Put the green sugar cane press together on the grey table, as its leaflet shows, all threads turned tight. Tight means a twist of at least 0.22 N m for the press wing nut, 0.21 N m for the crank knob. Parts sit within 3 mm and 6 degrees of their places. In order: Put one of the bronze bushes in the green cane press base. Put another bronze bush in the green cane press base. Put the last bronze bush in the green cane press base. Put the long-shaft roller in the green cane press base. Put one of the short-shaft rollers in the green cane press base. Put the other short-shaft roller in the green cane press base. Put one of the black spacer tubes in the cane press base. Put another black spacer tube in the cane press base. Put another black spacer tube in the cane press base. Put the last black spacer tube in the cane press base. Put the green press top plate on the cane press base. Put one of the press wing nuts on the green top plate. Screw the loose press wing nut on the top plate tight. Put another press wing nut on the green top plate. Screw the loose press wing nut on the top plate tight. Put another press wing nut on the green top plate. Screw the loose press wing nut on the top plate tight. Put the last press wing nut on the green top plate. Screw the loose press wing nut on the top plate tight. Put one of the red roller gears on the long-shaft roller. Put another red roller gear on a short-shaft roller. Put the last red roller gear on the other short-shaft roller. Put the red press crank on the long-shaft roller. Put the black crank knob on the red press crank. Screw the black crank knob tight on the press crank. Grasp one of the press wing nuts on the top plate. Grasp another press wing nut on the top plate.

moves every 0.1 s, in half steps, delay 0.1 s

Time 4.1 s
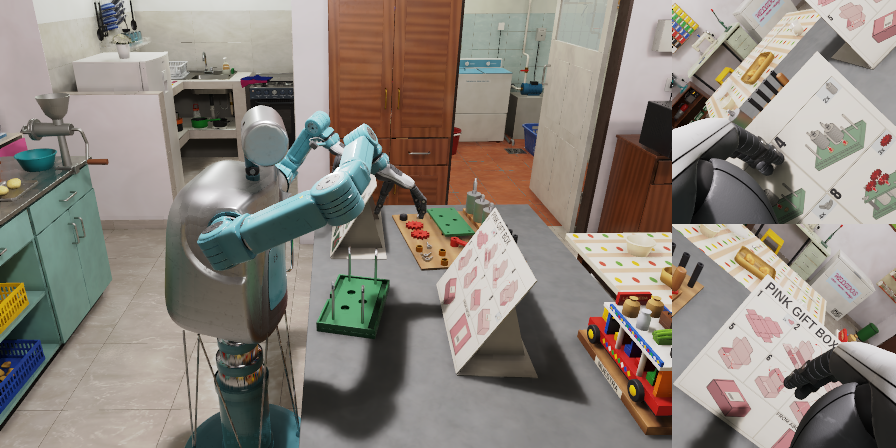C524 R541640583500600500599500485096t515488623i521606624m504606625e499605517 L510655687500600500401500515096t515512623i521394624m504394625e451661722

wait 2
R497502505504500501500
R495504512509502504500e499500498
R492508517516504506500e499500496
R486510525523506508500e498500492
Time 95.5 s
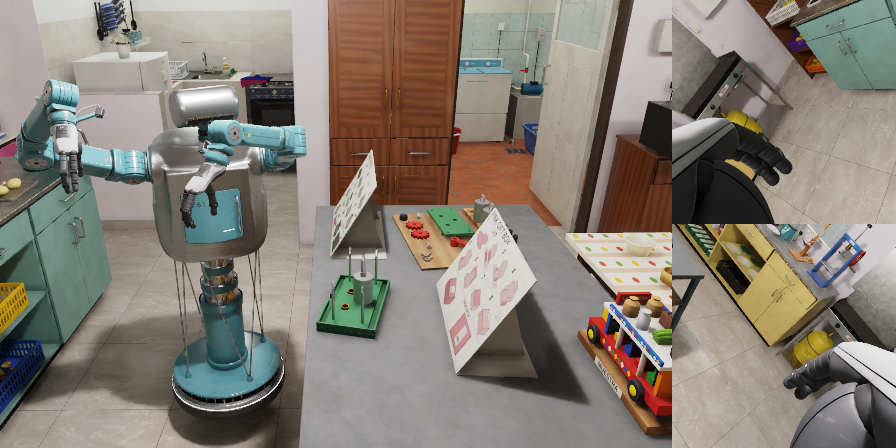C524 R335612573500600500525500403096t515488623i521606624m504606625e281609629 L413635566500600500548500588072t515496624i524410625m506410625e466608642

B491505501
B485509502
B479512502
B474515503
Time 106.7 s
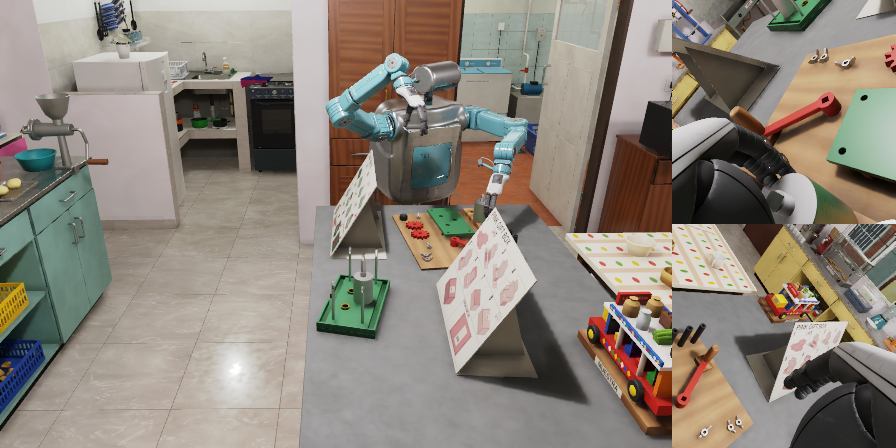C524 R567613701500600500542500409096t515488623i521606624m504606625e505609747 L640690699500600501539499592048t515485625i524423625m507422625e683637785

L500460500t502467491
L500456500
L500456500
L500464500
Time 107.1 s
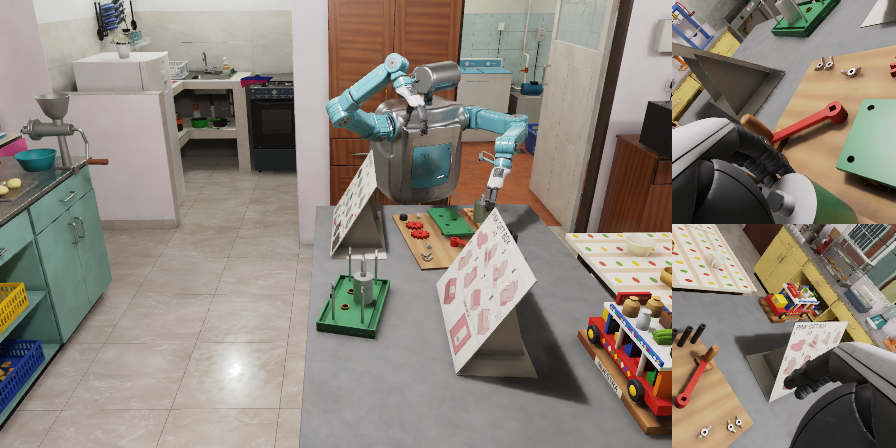C524 R567612701500600500542500409096t515488623i521606624m504606625e505609747 L641683699500600501539499592048t515485625i524423625m507422625e683634785

L498476501
hold
hold
hold
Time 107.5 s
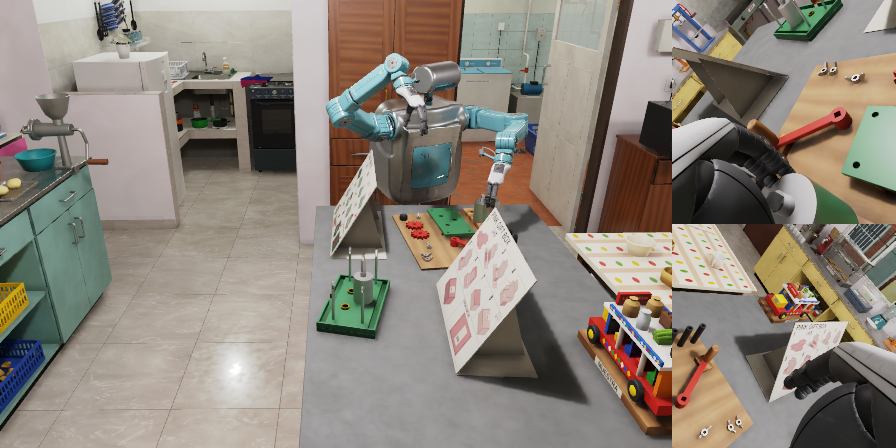C524 R567612701500600500542500409096t515488623i521606624m504606625e505609747 L640680699500600501539500592048t515485625i524423625m507422625e683632785

hold
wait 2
L498494501
hold
hold
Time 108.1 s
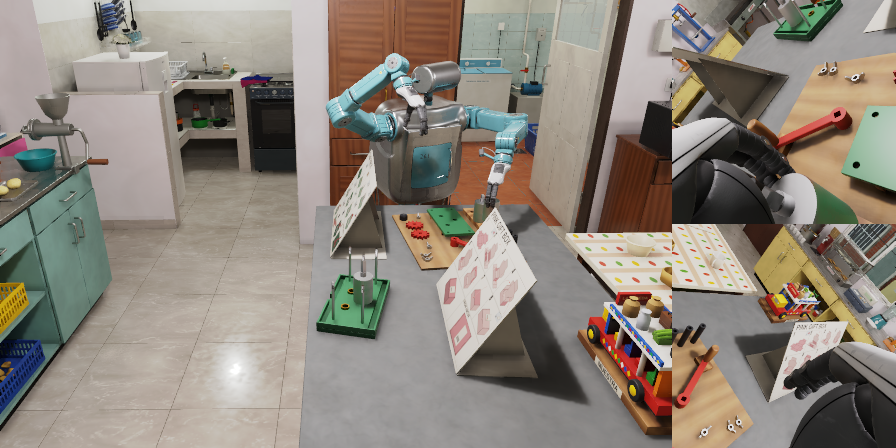C524 R567612701500600500542500409096t515488623i521606624m504606625e505609747 L640680699500600500539500592048t515485625i524423625m507422625e683632785

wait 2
Ri501500500
Ri502500500m501500500
Rm502500500
Ri502500500m502500500
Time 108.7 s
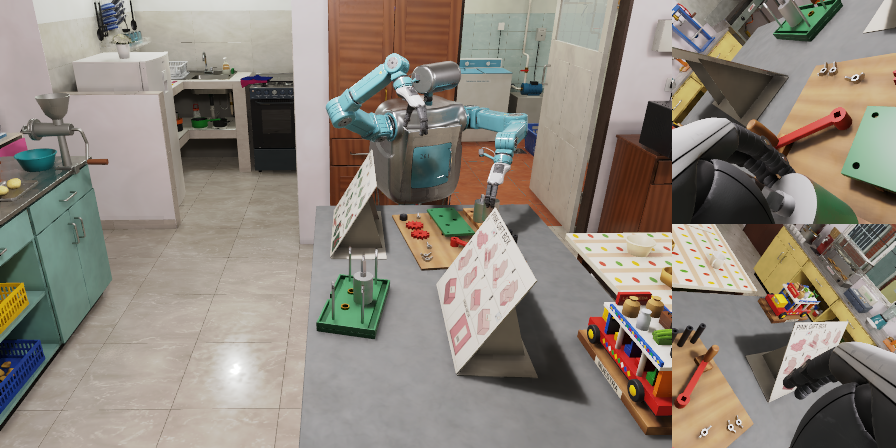C524 R567612701500600500542500409096t515488623i523605624m505606625e505609747 L640680699500600501539500592048t515485625i524423625m507422625e683632785

hold
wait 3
R510488497500504500500t500505501i500492501m500494500 L509480510498498501500
R522480490500508500500t500510501i500486501m500489500 L520464521498494501500
R545496481500514500500t500512501i500487501m500488500 L536450534500490500500
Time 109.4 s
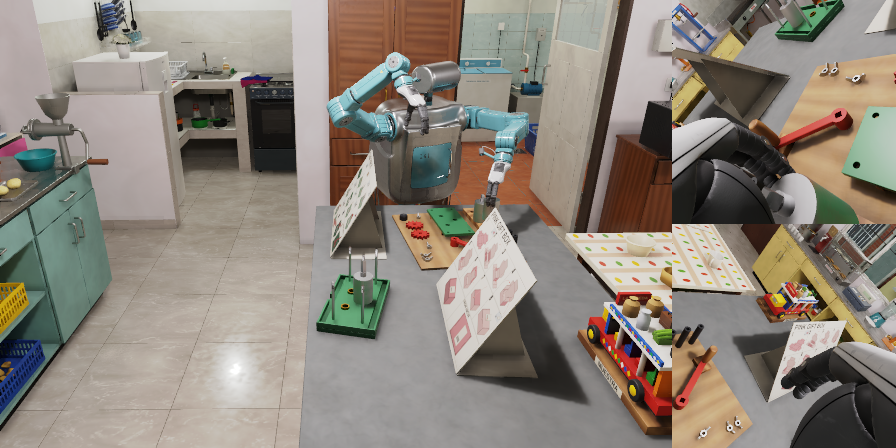C524 R568611700500600500540500408096t515491624i524601625m506603625e506608747 L641678700500600500538500592048t515485625i524422625m507422625e684631786

R563522472500520500500t500506500i500496500m500489500 L547444543500486500500
R576542467500526500500t500505500i500497500m500495500 L559446554500482500500e566454550
R582550467498528501500t500503500i500499500m500499500 L567452562500480500500e568456558
R583552471498530501500t500513501i500493500m500496500 L571456568502478501500e565468561
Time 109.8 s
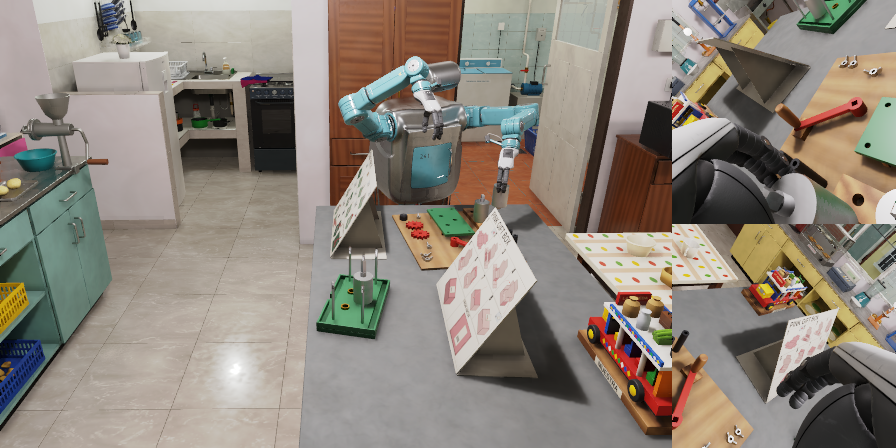C524 R582617694500600501525501403076t515500624i524591626m506592625e517605743 L652668710500600499527501596048t515485625i524423625m507422625e696623793

R583554477498532501500t500503500i500499500m500498500 L571456568502478501500e559472563
R582558482499534498500t500510500i500496500m500494500 L572456565500478500500e554472568
R581560486499534498500t500496500i500503500m500501500 L572458565500478500500e548474570
R578558495498536501500t500496500 L572456565502478499500e542476571
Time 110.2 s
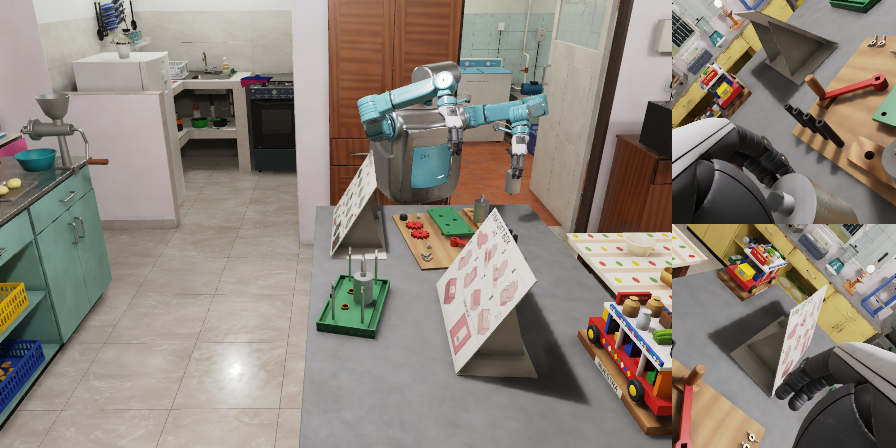C524 R601629689500600501500501400064t515509625i524588626m506588625e533605738 L668660724499600499511501599048t515485625i524423625m507422625e710617808

R572558505498536501500 L571456568502478499500
R567560510499534498500 L571456568502478499500
R564562515499534498500 L570456566500478500500
R559560525500536500500 L570456566500478500500
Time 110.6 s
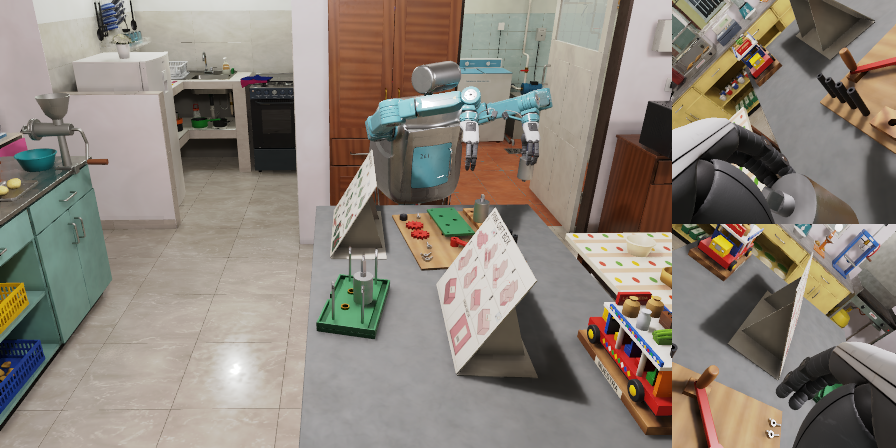C524 R616642690500600500474500403072t515504625i524590626m506590625e552608736 L683652739499600500494500600048t515485625i524423625m507422625e719614824

R555558533500536500500e577518510 L572456565502478499500e522494571
R550558540498534501500e570520514 L572456565502478499500e517494570
R544560548498534501500e566524515 L570456566500478500500e515500569
R540562555500536500500e561518518 L570456566500478500500e512504565
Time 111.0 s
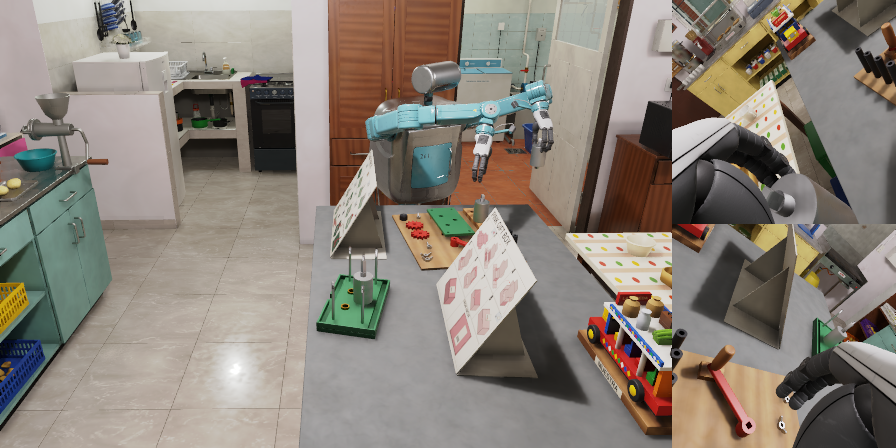C524 R628655697500600500450499414072t515504625i524590626m506590625e568612737 L699644753499600500478500597048t515485625i524423625m507422625e724614839

R535560561500536500500e559508525 L568458564501478498500e503500534
R531558568500536500500e554512524 L560462558501480498500e508510550
R527558574500534500500e545536512 L550468546500484500500e505506540
R518556564500526500500e532552504 L534476532500490500500e501504527
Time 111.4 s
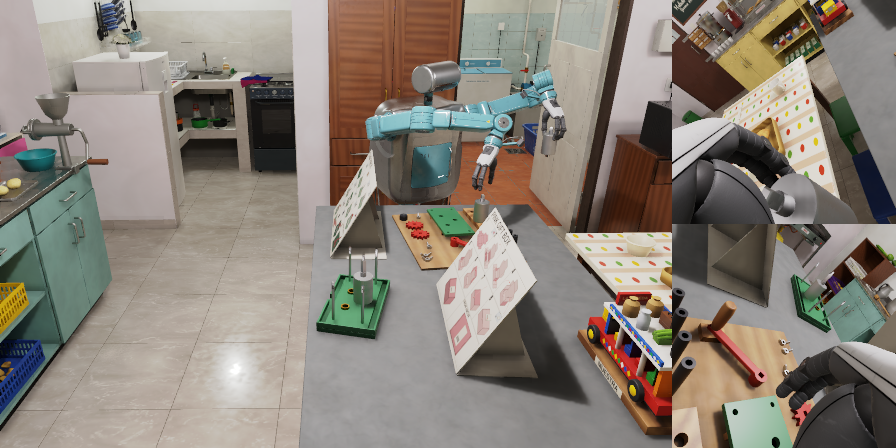C524 R636668711499600499428499430072t515504625i524590626m506590625e581616742 L713636766500600499463500593048t515485625i524423625m507422625e726616852

R511552547502520499500 L520482519502494499500e500500515
R505542526501512498500 L509488510e500500508
R501528512 Le501500502
R499514504500500500500
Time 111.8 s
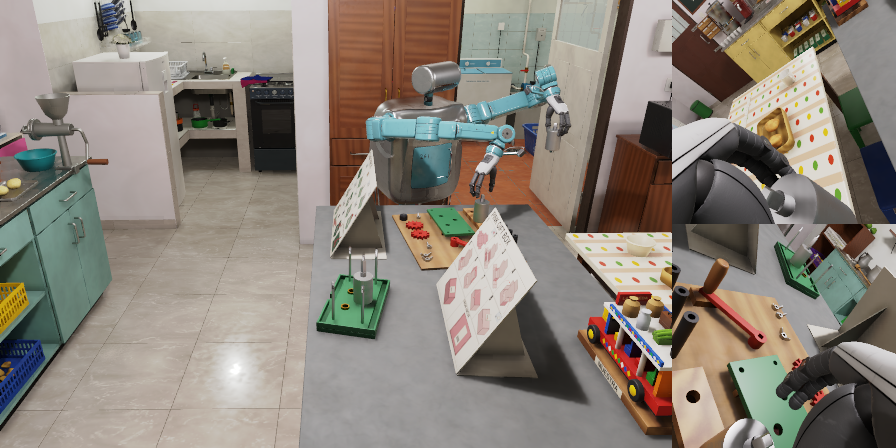C524 R638679720500600500420500440072t515504625i524590626m506590625e587624743 L717634770499600500459500591048t515485625i524423625m507422625e726616856

Lt504467491
hold
L498494501
hold
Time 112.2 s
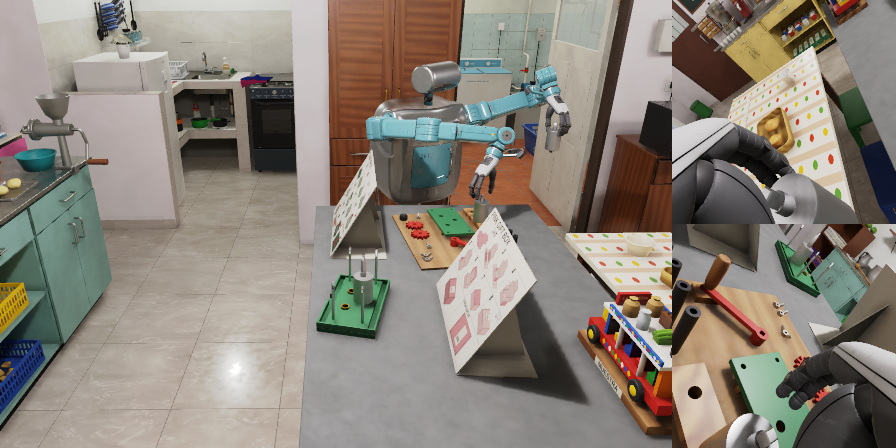C524 R638680720500600500420500440072t515504625i524590626m506590625e587625743 L717634770500600500459499591048t516485625i524422625m507422625e726616856

hold
hold
R498498501
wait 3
R498516501500502500500
R498534501
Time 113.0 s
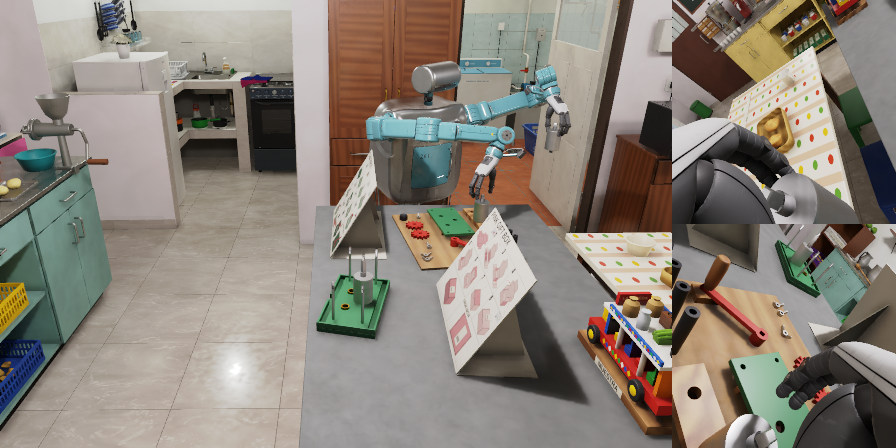C524 R638680720500600500420500440072t515504625i524590626m506590625e587625743 L717634770500600500459499591048t516485625i524422625m507422625e726616856

R500540500
R501534502 Lt501467491m499517495
R499524502
R498516501
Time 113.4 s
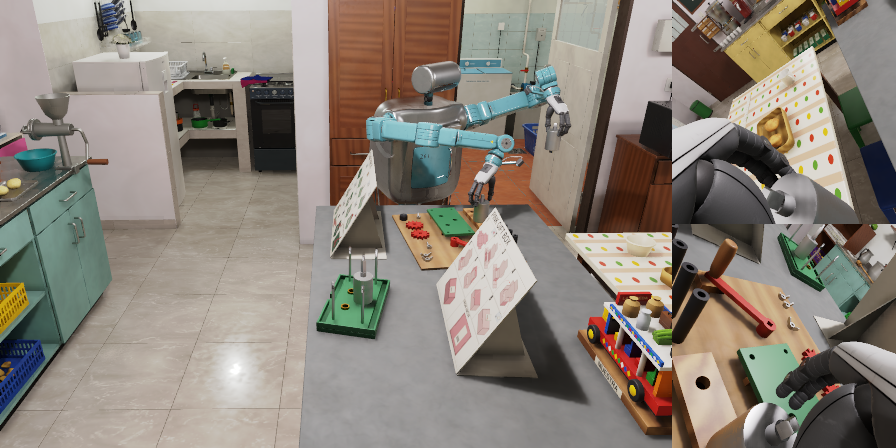C524 R638688720500600500420500441072t515504625i524590626m506590625e587630742 L717634770500600500459499591048t516485625i524422625m506422625e726616856

R498510499e499520496
hold
hold
hold
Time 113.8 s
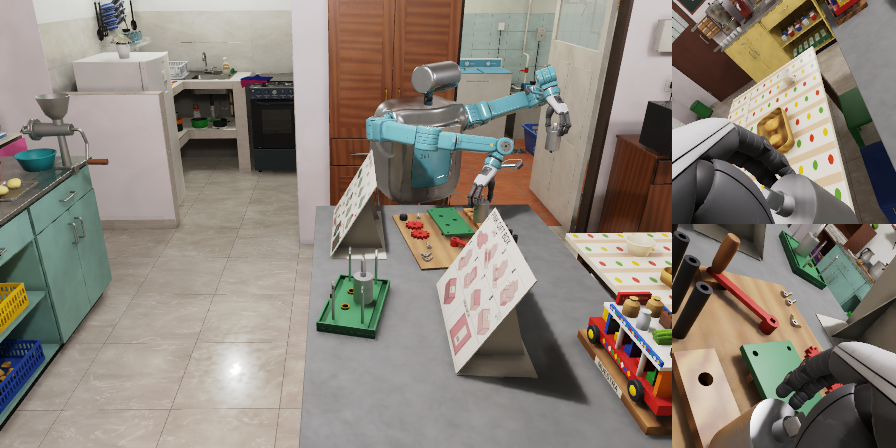C524 R638690720500600500420500441072t515504625i524590626m506590625e587633742 L717634770500600500459499591048t515485625i524422625m506422625e726616856

Rt500503500i500496500m500495500
hold
Rt500503500m500495500
Rt500503500i500496500m500495500
Rt500503500i500496500m500495500
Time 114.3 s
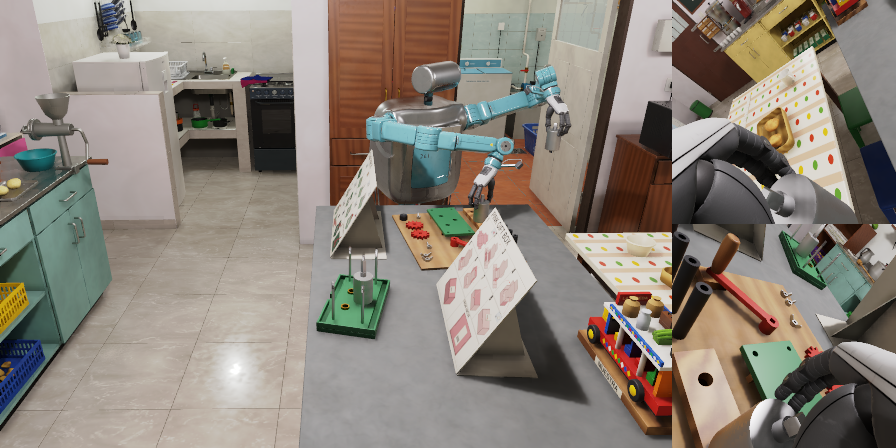C524 R638690720500600500420500441065t515506625i524587626m506586625e587633742 L717634770500600500459499591048t515485625i524422625m506422625e726616856

Rt500503500i500496500m500495500
Rt500503500i500496500m500495500
Rt500503500i500495500m500495500
Rt500504500m500495500
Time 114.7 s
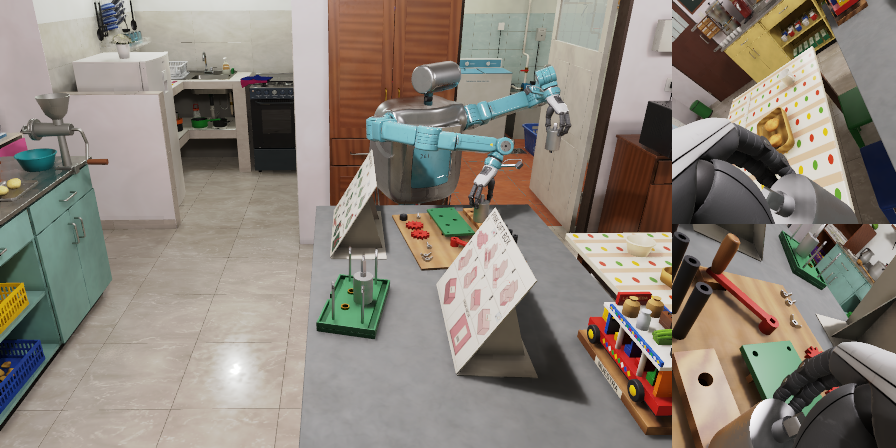C524 R638689720500600500420500441057t515509625i524582626m506580625e587633742 L717634770500600500459499591048t515485625i524422625m506422625e726616856

Rt500504500i500495500m500495500
Rt500499500i500495500m501500500
Ri500494500
Rt500506499i500497499m500496499
R501500502t501520497i499492498m499489497
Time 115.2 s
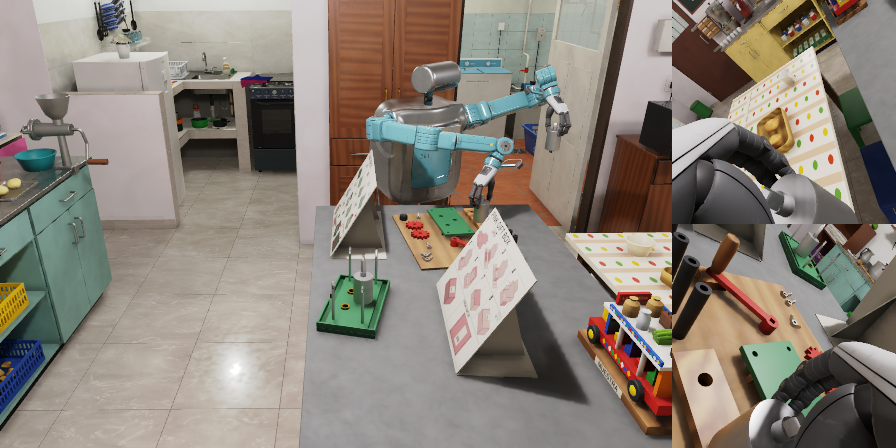C524 R638689720500600500420500441052t515510625i524577626m507578626e587633742 L717634770500600500459499591048t515485625i524422625m506422625e726616856

Rt502532493i498487497m499485495
Rt502534493i498484497m500484495
R498496501t502534492i498482497m500482495
R498492501
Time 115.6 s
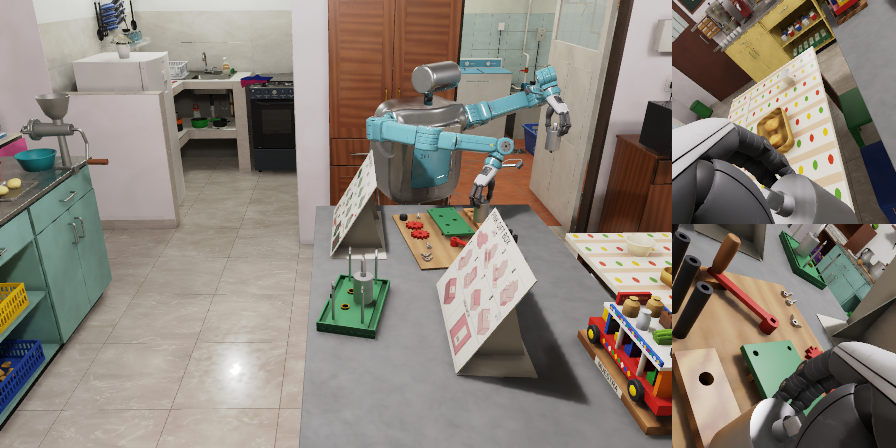C524 R638690720500600500420500441048t516513624i524576625m506576625e587633742 L717634770500600500459499591048t515485625i524422625m506422625e726616856

R500484500
R500472500i498483496
R498462501
R498458501
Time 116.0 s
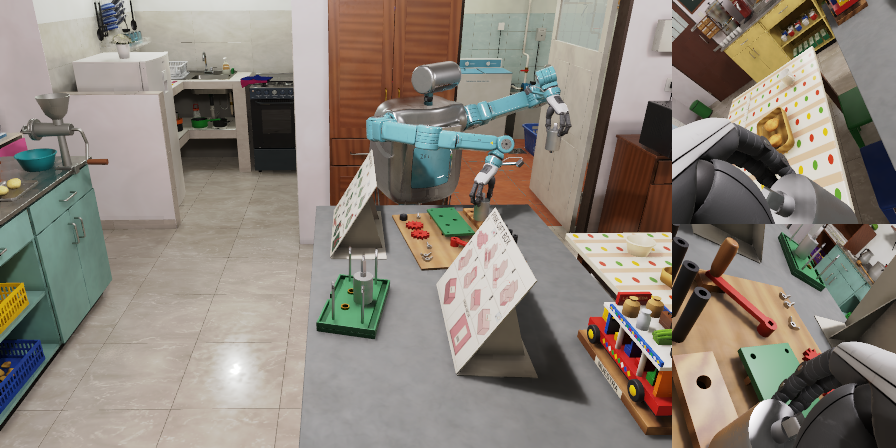C524 R638687720500600500420500441048t515513625i524575626m506575626e587632742 L717634770500600501459499591048t515485625i524422625m506422625e726616856

R498456501e501472504
R499464502e501474504
R499476502e501486502
Re501490502
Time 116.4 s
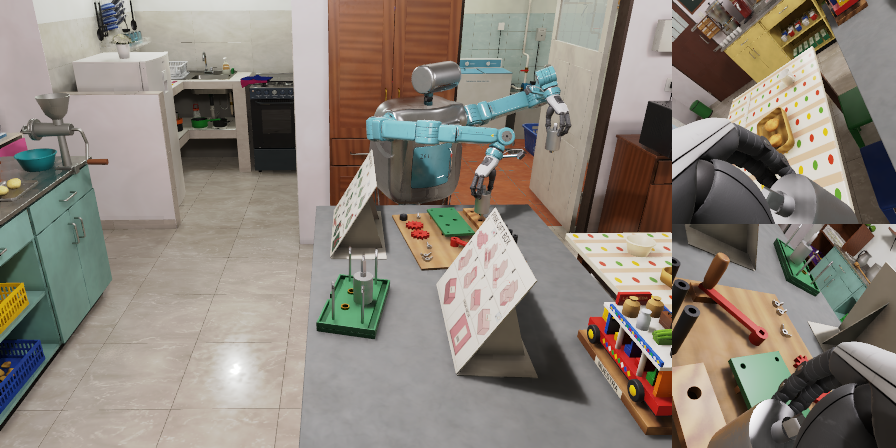C524 R638680720500600500420500441047t515513625i524575626m506575626e587627742 L717634770500600501459499591048t515485625i524423625m506422625e726616856

hold
hold
hold
hold
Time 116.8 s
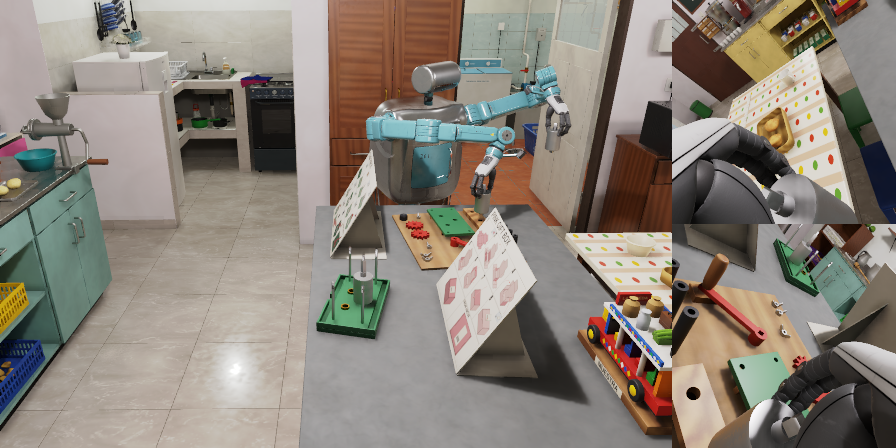C524 R638680720500600500420500441047t515513625i524575626m506575626e587626742 L717634770500600500459499591048t515485625i524422625m506422625e726616856

hold
R499494502
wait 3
R498476501 L486488487498498501500t501467491i499518497
R497456497500498500500e497470505 L476482471
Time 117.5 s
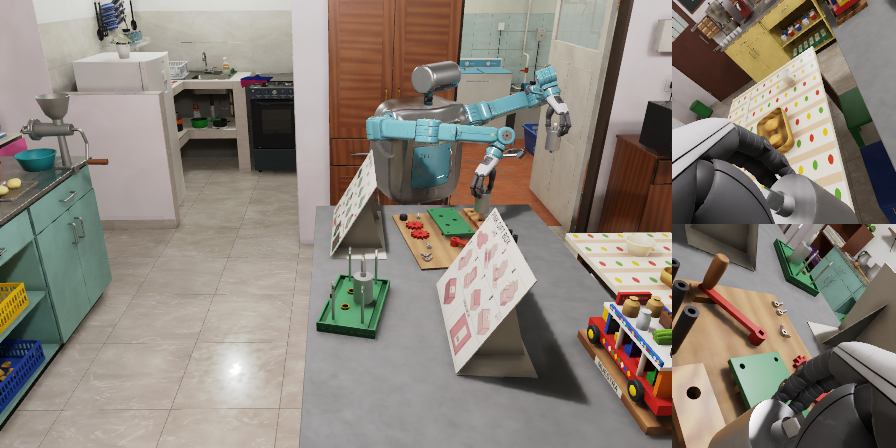C524 R638679720500600500420500441047t515513625i524575626m506575626e587626742 L717634770499600500459499591048t515485625i524423625m506422625e726616856

R493438481500492500500e493460504 L460476453499498498500
R488430464500486500500e482458501 L451472441
R483432445500476500500e472450497 L441470429500496500500
R475436432499470498500e459448495 L438466424
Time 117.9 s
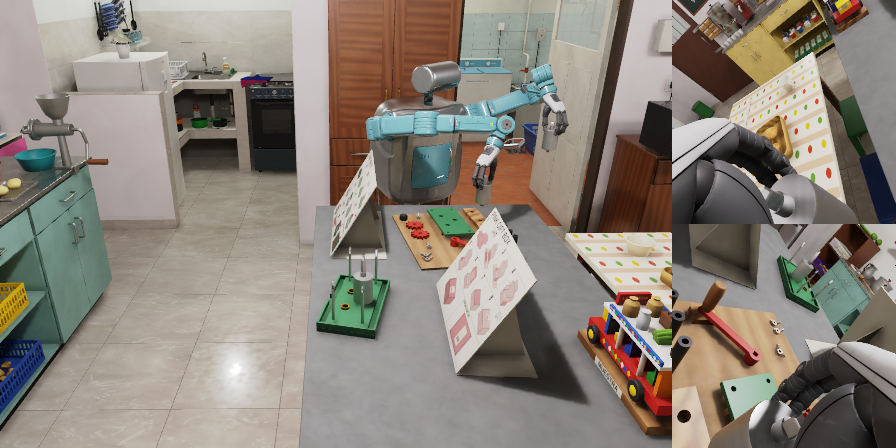C524 R636667714500600500425500434047t515513625i524575626m506575626e585620743 L709630758500600500458500591047t514485624i525423626m506422625e724611846

R469436432499466498500e451458489 L435466422500496500500
R462436438500466500500e444468486 L436466424498496499500
R460436447500466500500e440470487 L438466424498496499500
R456436454499466498500e437468488 L438464424
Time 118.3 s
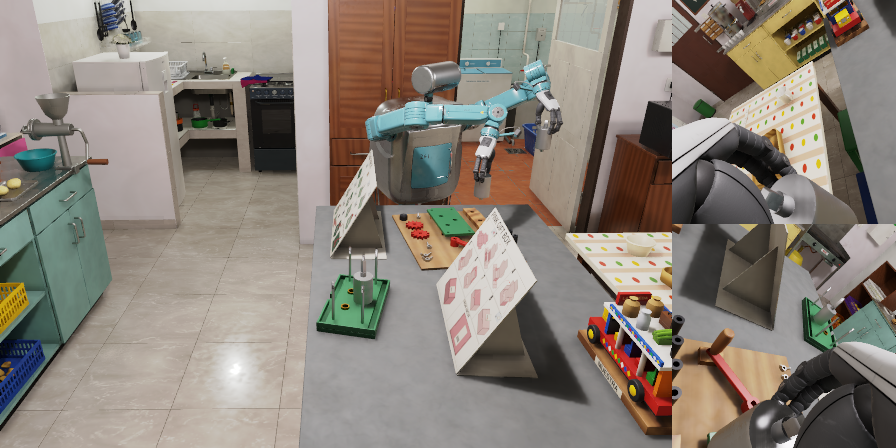C524 R630655700500600501443500418047t515513625i524575626m506575626e575611741 L695624741500600500455500589047t514485624i525423626m506422625e715602828

R452438461498466499500e431470490 L438464424500496500500
R447438467498466501500e428474493 L438466426t504467491
R444436476500466500500e424476496 L445470436498496499500
R439436484500466500500e419480500 L457474448
